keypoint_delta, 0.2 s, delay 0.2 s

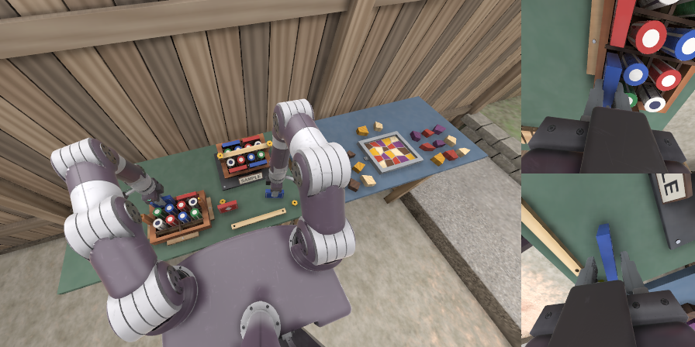R 70 829 410, 0 100 0, 3 0 100, 39. L -455 808 347, 0 100 -1, 30 -1 -95, 19. Base. Camera 905, 0 85 52, 100 0 0

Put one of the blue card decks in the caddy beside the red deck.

R500507499500499504500499495 L500509500498499506501499494 B500500500
